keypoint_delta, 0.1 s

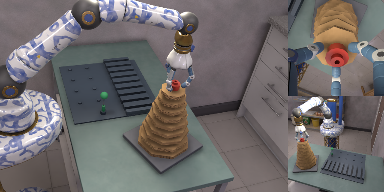R 203 766 1023, 1 100 0, 46 0 -89, 50, tips 0 -32 147, 28 17 147, -29 17 147. Base. Camera 1091, 7 63 77, 99 -11 0

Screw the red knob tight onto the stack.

R500499499471501481526501517t500500500i500501500m500501500 B500500500
